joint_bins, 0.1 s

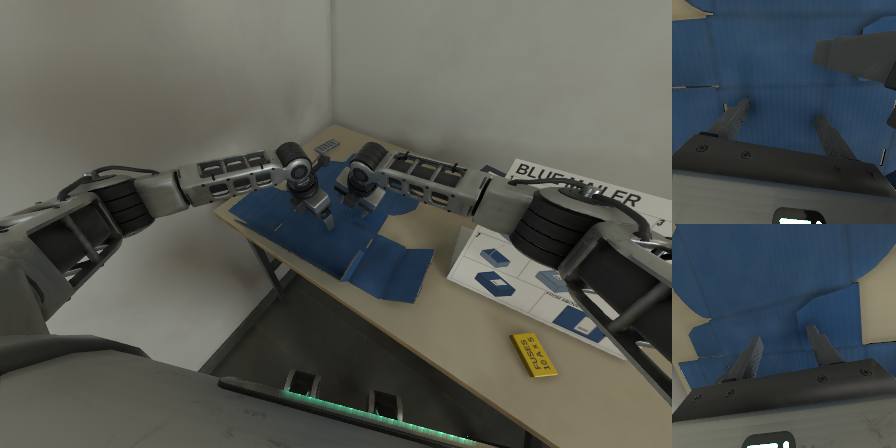R joints 70 3 -89 65 58 -66 89, 541 57 834, 32 15 -94, -33 -91 -26, 62. L joints 58 36 -74 89 61 -72 16, 502 148 817, 20 -13 -97, -56 -83 0, 90. Torso joints 426. Base. Head 12 52. Camera 112 15 1293, 61 13 -78, 20 -98 0

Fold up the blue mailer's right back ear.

131 130 126 133 130 127 131 143 129 129 129 130 129 126 129 212 128 128 128 128 128 128
